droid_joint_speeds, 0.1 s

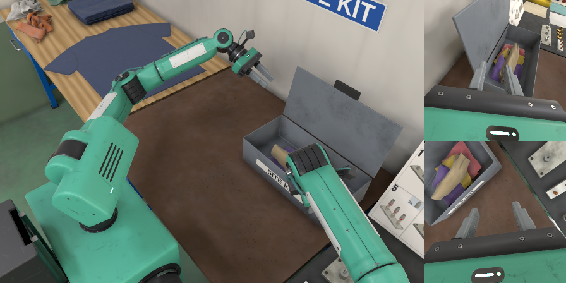R joints 128 51 -106 121 -79 79 -80, 518 -199 242, 33 8 -94, -48 -85 -24, 62. L joints 85 41 -65 67 126 -68 -54, 769 204 269, 24 -86 -46, -96 -26 -2, 33. Torso joints 511. Base. Camera -7 -480 1012, 43 55 -71, 78 -63 -2

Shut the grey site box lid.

[0.04, 0.29, 0.08, 0.47, -0.17, -0.03, -0.29, 0.44, -0.22, -0.20, 0.35, -0.47, 0.41, 0.01, -0.28, 0.70, 0.000, 0.000, 0.000, 0.00]
